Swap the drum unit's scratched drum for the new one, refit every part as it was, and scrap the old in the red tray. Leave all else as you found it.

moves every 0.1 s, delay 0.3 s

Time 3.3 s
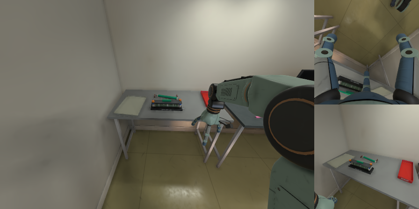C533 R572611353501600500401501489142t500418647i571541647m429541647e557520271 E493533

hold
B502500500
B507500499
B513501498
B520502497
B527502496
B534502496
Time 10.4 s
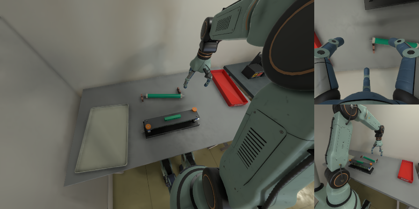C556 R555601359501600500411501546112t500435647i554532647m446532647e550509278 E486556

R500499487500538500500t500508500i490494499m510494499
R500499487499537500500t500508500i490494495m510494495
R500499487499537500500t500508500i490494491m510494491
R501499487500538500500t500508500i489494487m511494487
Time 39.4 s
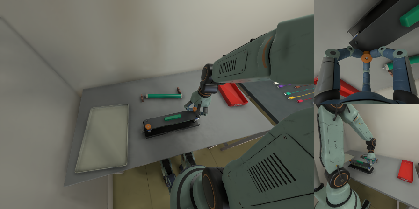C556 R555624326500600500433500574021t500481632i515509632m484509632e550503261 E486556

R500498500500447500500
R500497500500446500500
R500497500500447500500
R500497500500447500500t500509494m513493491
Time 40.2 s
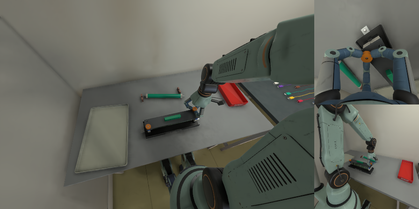C556 R555624326500600500429500429021t500481632i515509632m484509632e550503261 E486556

hold
R500498500500500500500
hold
Rt500507496i489493492m510495493
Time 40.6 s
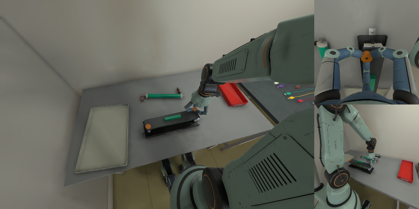C556 R555624326500600500471500404021t500481632i516509632m484509632e550503261 E486556

Rt500504497i494495495m506497496
Rt500501499i498498499m502499499
R500498500500501500500t500499500i501500500m499500500
R500498500500502500500t500497500i502501500m497502500
R500499500500506500500t500496499i503502499m497502499
R500500500500524500500
R500500500500544500500t500499500m498501500
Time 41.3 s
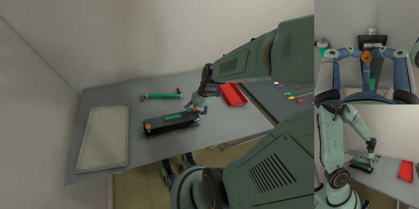C556 R555623326500600500470500405024t500480632i517510633m483509633e550503261 E486556

R500500499500553500500i502501500
R500500499500555500500t500500501
R500501500499555500500
R500501500499555501500m499501500
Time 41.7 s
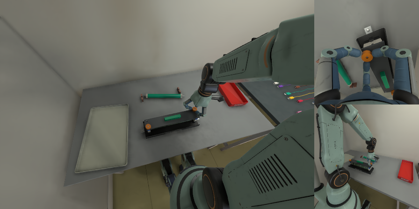C556 R555623326500600500431500428030t500477631i519511632m480511632e550503260 E486556

R500500500500555500500
R500500500500556500500
R500500500500555500500
R500500500500555500500
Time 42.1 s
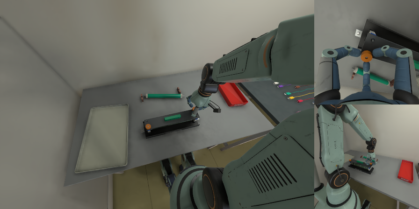C556 R555623326500600500400500503031t500476632i521512632m480511632e550503260 E486556

R500500500500556501500
R500500500500556501500
R500501500500555500500
R500501500500554500500
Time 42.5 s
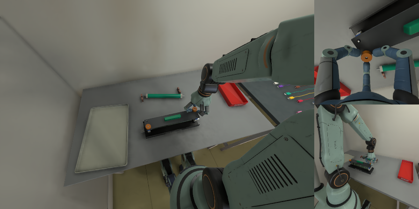C556 R555623326500600500435500576032t500476632i521512632m479512632e550503260 E486556

R500500500500555500500
R500500500500555501500
R500500500500555501500
R500500500500555500500
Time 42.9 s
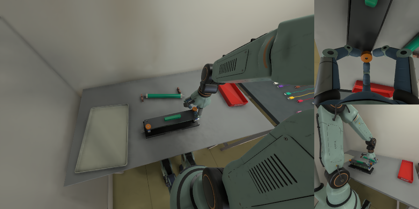C556 R555624326500600500513500599032t500476632i521512632m479512632e550503260 E486556

R500500500500555500500
R500500500500556500500
R500500500500556501500
R500500500500554501500
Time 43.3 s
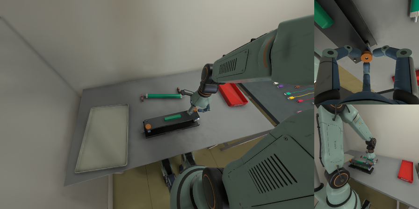C556 R555624326500600500582499558032t500476632i521512632m479512632e550503260 E486556

R500500500500554500500
R500501500499555500500
R500501500500555500500
R500500500500556500500
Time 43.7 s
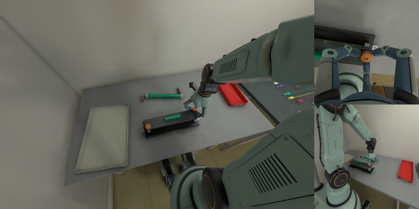C556 R555624326500600500597500477032t500476632i521512632m479512632e550503260 E486556

R500500500500555500500
R500500500500551500500
R500500500500532500500
hold
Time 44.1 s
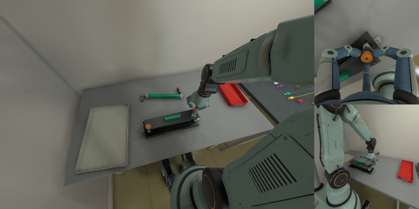C556 R555624326500600500549500413032t500476632i521512632m479512632e550503261 E486556

hold
R500500500500500500500
hold
Rt500505500i496498500m504498500
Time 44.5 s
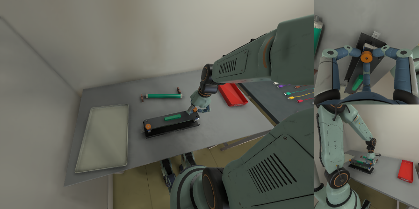C556 R555624326500600500512500401032t500476632i521512632m479512632e550503261 E486556

hold
R500499501500499500500i496498500
R500499501500497500500t500501500i496497500m504498500
R500500500500495500500t500502498i495496497m505497497
R500500500500490500500t500510494i486491489m514492490
R500500500500481500500t500516489i479487481m521488482
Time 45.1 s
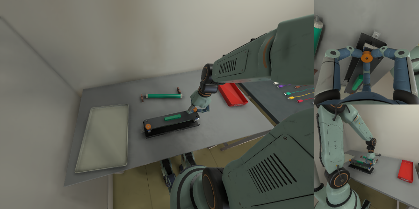C556 R555624326500600500513500401024t500481633i518511633m482510632e550503261 E486556

R500499501500467500500
R500499501500455500500t500511492i484490487m516491488
R500499500500449500500t500510493i485491488m515491489
R500498500500447500500t500511493i484490488m516491488
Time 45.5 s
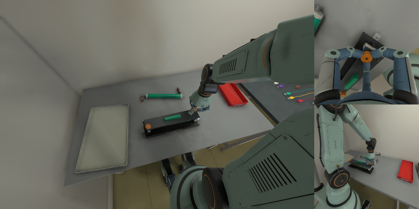C556 R555624326500600500535500406021t500482632i516510632m484509631e550503261 E486556

R500498500500448500500t500512492i483489486m517490487
R500498500501449500500
R500498500501448500500t500511492i484489487m516491487
R500498500500448500500
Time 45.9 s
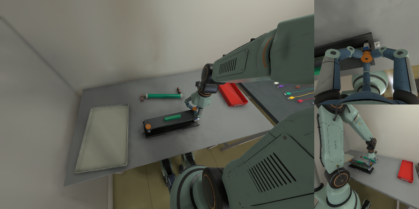C556 R555624326500600500590500457021t500482632i516510632m484509632e550503261 E486556

R500498501500448499500t500511493i485490488m515491489
R500498501501448500500
R500498500501448500500
R500498500500448500500
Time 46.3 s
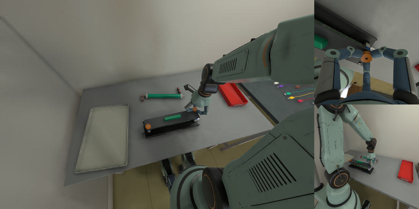C556 R555624326500600500594500533021t500482632i516509632m484509632e550503261 E486556

R500498500500448500500
R500498500500449500500t500510493i486491489m514492489
R500498500501448499500
R500497500501448500500t500509494m514492490
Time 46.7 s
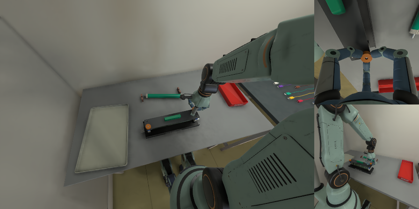C556 R555624326500600500543500590021t500482632i516509632m484509632e550503261 E486556

R500497500500447500500
R501500500500448500500
R500501500500448500500
R500500500500451499500
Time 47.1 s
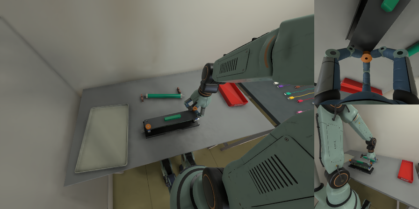C556 R555623326500600500467500594021t500482632i516509632m484509632e550503260 E486556

R500500500500470499500t500510493i486491489m514492489
R500500500500490500500
Rt500509494i487492491m512493491
Rt500507496i490493493m510494493
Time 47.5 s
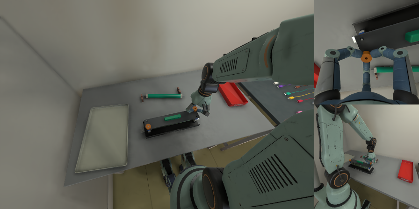C556 R555623326500600500413500548021t500482632i516509632m484509632e550503260 E486556

R500499500
R500495500
R500491500
R500488500
